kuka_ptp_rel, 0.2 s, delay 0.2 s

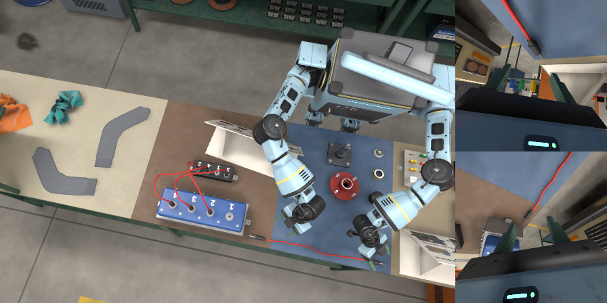R joints 122 23 -115 75 82 -77 -80, 637 -216 130, 28 -29 -91, 72 69 0, 62. L joints 113 5 -125 60 67 -80 -62, 673 189 74, 42 59 -69, -81 58 0, 80. Torso joints 462. Base. Camera 843 -390 1410, -35 -8 -93, -22 98 -1

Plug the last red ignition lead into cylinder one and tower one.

L: PTP_REL {A1 -2.10, A2 -0.39, A3 -0.27, A4 -2.24, A5 -0.98, A6 1.35, A7 -0.21}
L: GRIP(54.2)
